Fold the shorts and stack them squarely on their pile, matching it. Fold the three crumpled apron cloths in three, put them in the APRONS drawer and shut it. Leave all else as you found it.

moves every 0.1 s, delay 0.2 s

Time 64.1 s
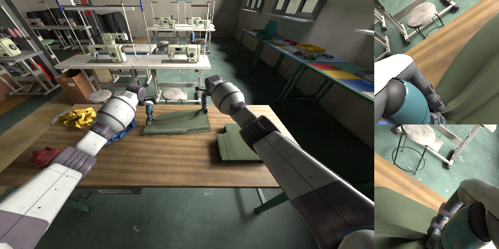C545 R535652450500598480501520598000t524547653i531565655m507558653e568588326 L432655423499597474499474403001t521457654i530437655m507435654e394606305 E500545

R502512500 L499506499
R501507501 L499504499
hold
hold
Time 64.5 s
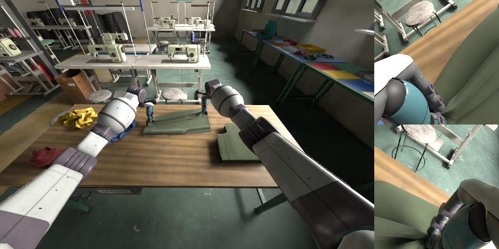C545 R535657450500598480501520598000t524547653i531565655m507558653e567590326 L432658422499596473499473404001t521457654i530437655m507435654e395607305 E500545

hold
hold
R501501502502501500500t502535484i497476488m500492495 L500500503501500500500t505461483i498526487
R500501505503501500500t500521491i498488494m499502498 L500500506503500500500t504474490i499513494m499502497
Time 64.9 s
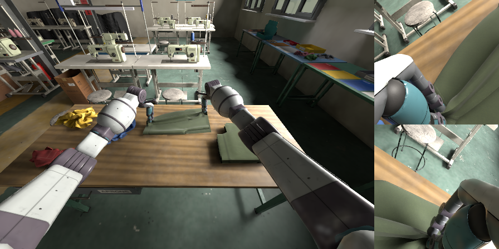C545 R535658451500598480501520598000t524547653i531565655m507558653e567590326 L432658422499596474499474404001t521457654i530437655m507435654e395607305 E500545

R500501506503500500500t498497499i498509499m498519502 L500500507504500500500t501499498i500490499m499487500
R500500507503500500500t497481501i499517500m499524502 L500500506504500500500t500515500i500479501m499483500
R501500507504500500500t499477501i499522500m500520501 L500500506503500499500t501519500i500477499m500482500
R500500506504500500500t499483501i500516500m500515500 L501500506503500499500t500517501i500481499m500487501
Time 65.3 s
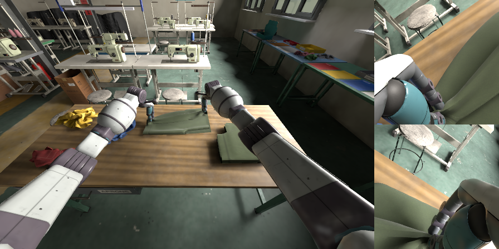C545 R535658453500599484501516599001t522548651i530569654m506569653e567590326 L432658424499597477499477403005t521455652i530431655m506427654e395607304 E500545

R500500506504500500500t500494500i500507500m500508500 L501500507504500500500t500506500i500493499
R500500506504500500500 L501500506504500500500i500499500
R500500506504500500500 L500500506504500500500t500499500
R500500506504500500500 L500500506504500500500
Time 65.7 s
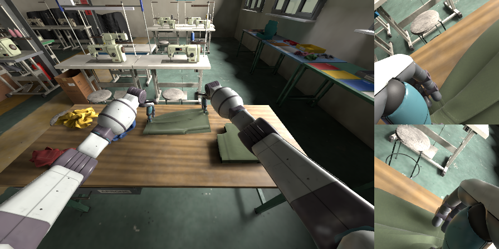C545 R535658456500599490501510599041t521527653i530589654m506588654e567591325 L432658428500598483499483402042t521473653i530410654m506411655e395608304 E500545

R499500506504500500500 L500500506504500500500i500501500
R499500506505500500500 L500500506504500500500
R500500506505500500500 L500500507504500500500
R501500506504500500500 L500500507504500500500
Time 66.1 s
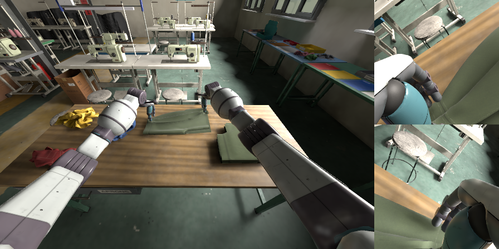C545 R535658458500600495501505600041t521527653i530588655m506589654e567591325 L432658430500599487499487401041t521472653i530412655m506411655e395608304 E500545

R500500507504500500500 L501499506504500500500
R500500507504500500500 L500500506504500500500
R500500506504500500500 L500500506505500500500
R500500506505500500500t500501500 L500500507504500500500e497499498
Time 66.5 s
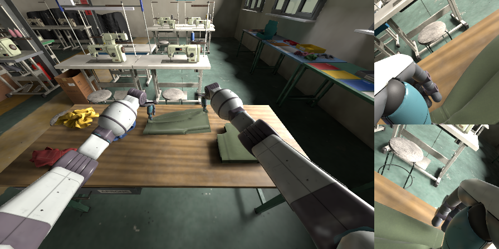C545 R535658461500600501501499600041t521527653i530588655m506589654e567592325 L433658433500600493499493400040t521472653i530412654m506411655e396609303 E500545

R500500506505500500500 L501499507504500500500
R500500507505500500500 L500498507504500500500
R501499507504500500500 L500499506504500500500m500501500
R500499506504500500500 L499500506504500500500
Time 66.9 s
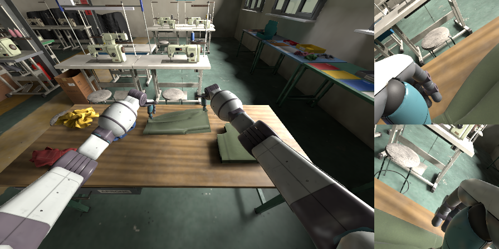C545 R535658464500600507501493600040t521528653i530588655m506589654e567593324 L433658436500600499499499400040t521472653i530412654m506411655e395609303 E500545

R500499506504500500500 L500500506504500500500
R500500507505500500500 L500499506504500500500
R500500507505500500500 L500499507505500500500
R500499506504500500500 L500499506504500500500
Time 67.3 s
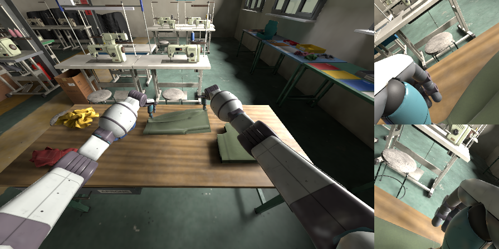C545 R536657467500599514501486599040t522528653i530588655m506589654e567593324 L433658439500600505499505400040t521472653i530412654m506412655e396610303 E500545

L501500503
L500499501501500500500
L500500500
R501500500
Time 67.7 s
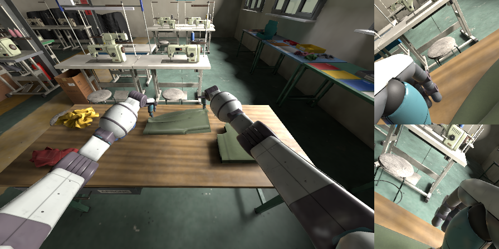C545 R535657469500599517501483599040t522528653i530588655m506589654e566593324 L433657441500600508499508400040t521472653i530412654m506412655e396610303 E500545

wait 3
R500500501
hold
hold
R500500500
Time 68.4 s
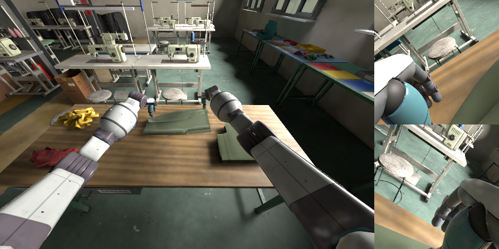C545 R536657469500599517501483599040t522528653i530588655m506589654e566593324 L433657441500600509499509400040t521472653i530412654m506412655e396610302 E500545

hold
R499498498501500500500 L501497499501500500500
R496494494502500499500 L504493497502500500500
R493489490503500499500 L508488493503500500500
R489484487503500500500 L511485490504500500500
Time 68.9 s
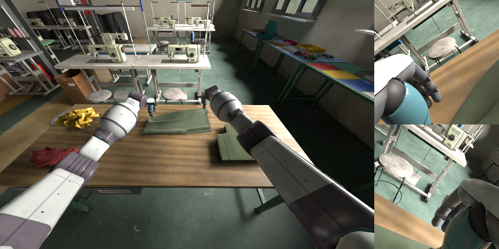C545 R536657469500598517501483598040t522528653i530588655m506589654e567594324 L433657441500600509499509400040t521472653i530412654m506412655e396611302 E500545

R487483483503500500500 L513483488505500500500
R486484480504500500500e521515487 L514484487506500500500
R485489477504500500500 L516488486506500500500
R486494475504500500500 L517493485505500500500
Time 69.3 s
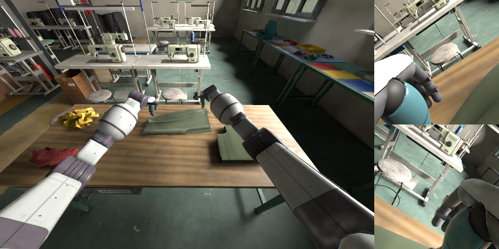C545 R531650463501597523501477597040t522528653i530588655m506589654e576601318 L438650437500599516499516401040t521472653i530412654m506412655e393614297 E500545

R486498472504500500500 L518498483505500500500
R486502469503500500500 L519501481506500500500
R486503465503500500500 L520503479506500500500
R486503463503500500500e515521477 L520503478505500500500
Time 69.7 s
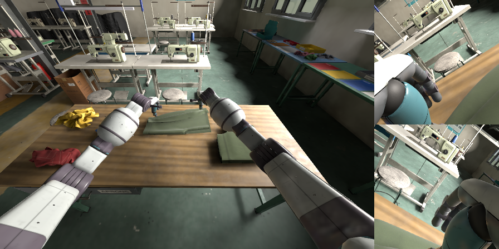C545 R525647452501596529501471596040t522528653i530588655m506589654e582610310 L444647430500597524499524403040t521472653i530412654m506412655e392619291 E500545

R486504464503500500500e514519478 L520505478505500500500
R488505467503500500500e511517479 L519505480505500500500
R490507473503499500500 L515507484505500500500
R493507481503499500500 L510507489505500500500
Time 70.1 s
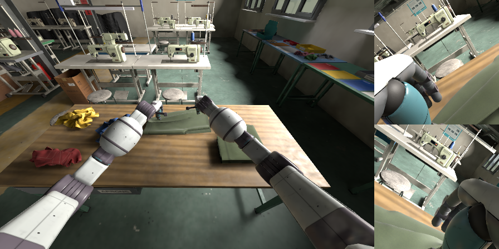C545 R520648440501594533502467594040t522528653i530588655m506589654e587616303 L452648423500595531499531405040t521472653i530412654m506412655e392624285 E500545

R496511489503500500500 L506512494504500500500
R498516497 L503516500
R500518503 L501518503
R500517505 L500517504
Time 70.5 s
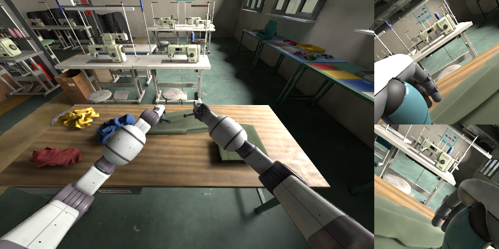C545 R517651431501592538501462592040t522528653i530588655m506589654e589622297 L456651418500593537499537407040t521472653i530412654m506412655e393629280 E500545

R500513506 L499514506e502501501
R500507508 L500506508e502498505
R500500512 L500501512e504496509
R500499517 L501499516e506495512
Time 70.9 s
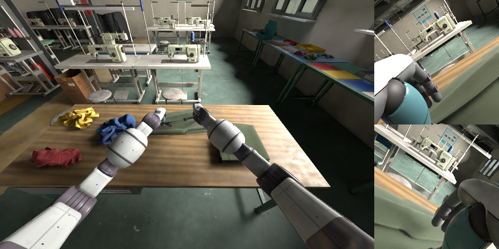C545 R517658433501592538501462592040t522528653i530588655m506589654e587624296 L457658419500593537499537407040t521472653i530412654m506412655e395631279 E500545

R500500521 L500500520
R500500524 L500500523
R500500524e489487516 L500500525
R500499525 L500499525
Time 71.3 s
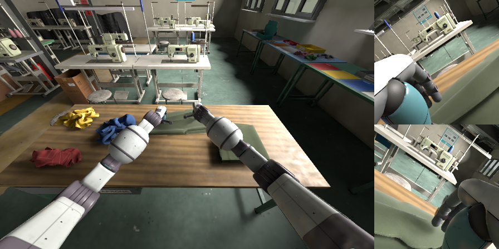C545 R517658440501593538501462592040t522528653i530588655m506589654e582621301 L457658427500593537499537407040t521472653i530412654m506412655e399628285 E500545

R501499525 L500499525
R500500525 L500500524
R500500525 L500499525
R501499525 L500499525
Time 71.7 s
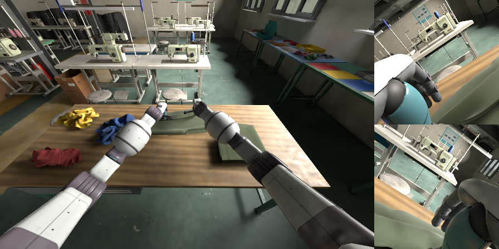C545 R517658451501593538501462593040t522528653i530588655m506589654e576615308 L457658437500593537499537407040t521472653i530412654m506412655e404625293 E500545

R500499525 L500499524
R501499525 L500499524e510488518
R500499525 L500499524e511487518
R500499525 L499499525e513486518
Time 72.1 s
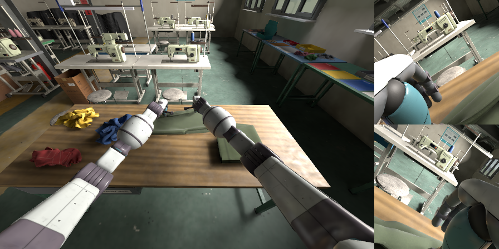C545 R517658460501593538501462593040t522528653i530588655m506589654e570610313 L457658446500593537499537407040t521472653i530412654m506412655e408622298 E500545

R499499523 L501499523
R500500521 L500500521
R501501517 L499500517
R500499514 L500499513
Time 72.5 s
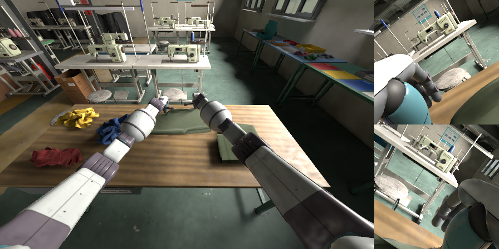C545 R517657470501593538501462593040t521528653i530588655m506589654e561602320 L457658456500593537499537407040t521472653i530412654m506412655e413616306 E500545

R500499509 L500498508
L500500503
hold
hold
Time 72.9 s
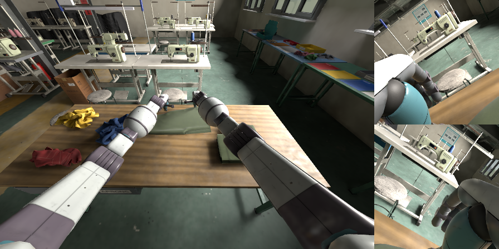C545 R517657476501592538501462592040t521528653i530588655m506589654e553595324 L457658462500593537499537407040t521472653i530412654m506412655e417612310 E500545

hold
R501491497498499500500t500496500i500504500m500503500 L499492499499501500500t500504500i500496500m500496500
R502481494497497500500t500491500i500507500m500507500 L499482497497503500500t500507500i500493500m500492500
R503470490495495500500t500492500 L500471495496505500500t500507500i500493500
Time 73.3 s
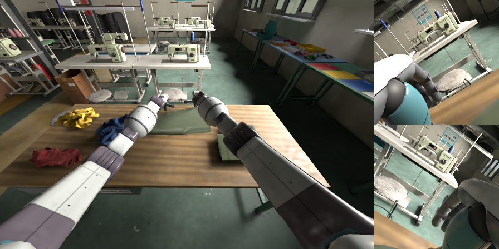C545 R517657477501592538501462592040t521528653i530588655m506589654e553595325 L457658462500593537499537407040t521472653i530412654m506412655e417612310 E500545

R503468486494494500500t500496500e533497499 L500469493495506500500
R502471481494491500500 L500473492494509501500
R502477475494488500500 L499478491494512501500
R501483469494486499500 L500484490494514501500e479481504
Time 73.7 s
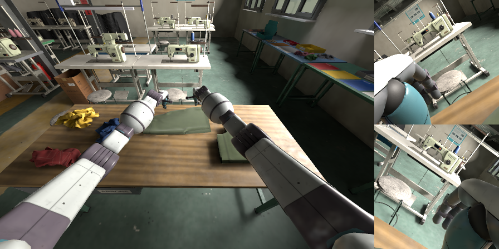C545 R518647473499594533496467594055t521520653i530595655m506595654e563595324 L457649460502594533494533406054t521479653i530405655m506404655e412609312 E500545

R500484465494484499500 L499487489495515502500
R498485460495484499500 L500486489496516502500
R499487456495484499500 L499489487495516501500
R498490453495484499500e539502485 L499490487495516501500
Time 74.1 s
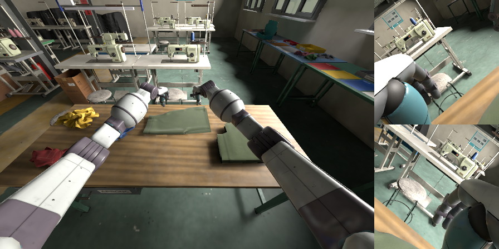C545 R518639460496597526478474594055t521520653i530595655m506596654e579597320 L457641456504596526476526407055t521480653i530404655m506404655e404602313 E500545

R498489452495483499500 L499491487495516501500
R497492450494483499500 L500492488495516501500
R498493450494484499500 L499493487495516502500
R497494452494484498500 L499495487495516502500
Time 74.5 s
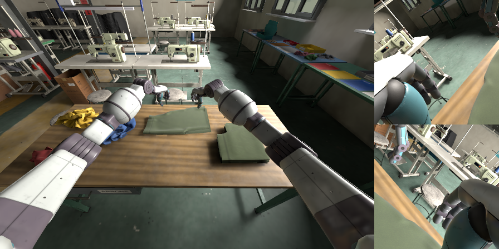C545 R517634439494598519454480587055t521520653i530595655m506596654e598599311 L457636450507598518452520414055t521480653i530404655m506404655e399596314 E500545

R496495453494484498500 L500496487496516502500
R495496455495483499500e521495491 L500497487495516501500
R496498458495483499500 L500498487495516501500
R495498463495484499500 L500499488496516502500
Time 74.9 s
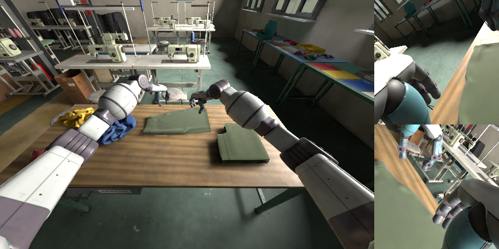C545 R516631421493599513438486577055t521520653i530595655m506596654e606599307 L457634445507599513436514425055t521480653i530404655m506404655e398593316 E500545

R492500465496485498500 L501500487497515502500
R487500468497485498500 L501501487498515502500
R481501468498485499500 L501500487498514502500
R475500470498485499500 L501500487498514502500
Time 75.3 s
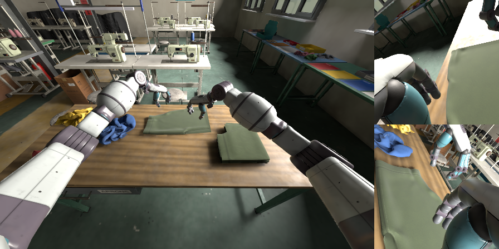C545 R513631403494600506420492560055t521520653i530595655m506596654e612598303 L457633439506600506419509442055t521480653i530404655m506404655e399590317 E500545

R471502470498486498500 L502501487498514502500
R465502471498486498500 L503502487499514502500
R461503472498486498500 L504502487499514501500e502494503
R457502474499485499500 L504502486499515502500e502494504
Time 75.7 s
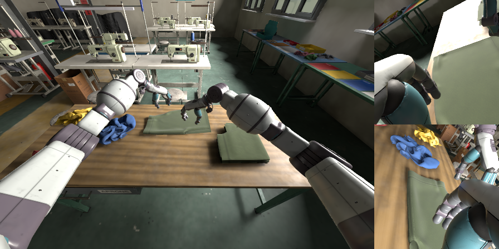C545 R504631392495600504411494544055t521520653i530595655m506596654e611599304 L457633434505600504410506457055t521480653i530404655m506404655e399589318 E500545

R455503475499485499500 L504501486498514502500
R452506475499486499500e469502516 L505503486498514502500
R450505477499486498500 L505502488499514502500
R453505480499487498500 L504503488499513501500
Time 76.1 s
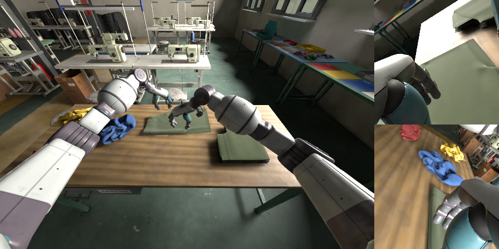C545 R487632381497600502403497525055t521520653i530595655m506596654e602600309 L459634428503600502403503477055t521480653i530404655m506404655e400588319 E500545

R458506483499489499500 L504504489498511501500
R467505487499492499500 L503504491499509501500
R476503491499494500500 L504501494499506501500
R487502496500497500500 L502501496499503501500
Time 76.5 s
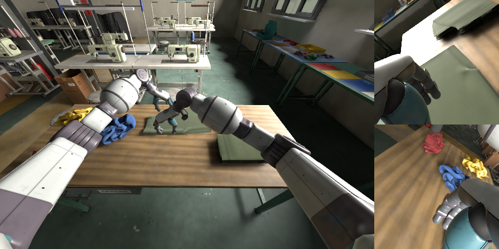C545 R468635372500600500400499507055t521520653i530595655m506596654e588601315 L461636423501600501400501495055t521480653i530404655m506404655e402587320 E500545

L501500499
R500500500
hold
hold
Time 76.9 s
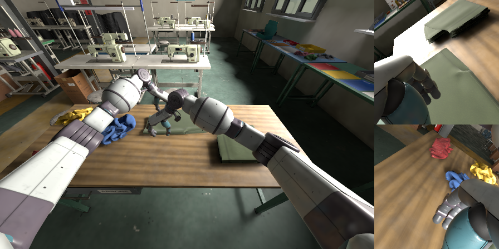C545 R461636370500600500400500501055t521520653i530595655m506596654e582601316 L462636421500600500400500501055t521480653i530404655m506404655e403587321 E500545

hold
hold
R499500499
hold
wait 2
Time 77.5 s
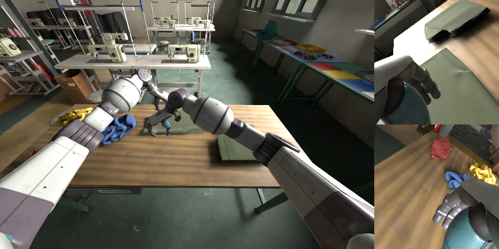C545 R461636370500600500400500502055t521520653i530595655m506596654e582601316 L462636421500600500400500501055t521480653i530404655m506404655e403587321 E500545

B502498500
B507493500
B515486500
B524479500
B531472500
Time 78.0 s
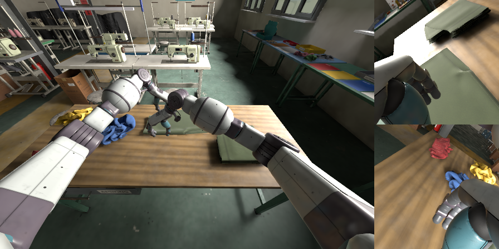C544 R461635370500600500400500502055t521520653i530595655m506596654e583601317 L462636422500600500400500501055t521480653i530404655m506404655e404587322 E500545

B535467500
B538465500
B538465500
B537467500
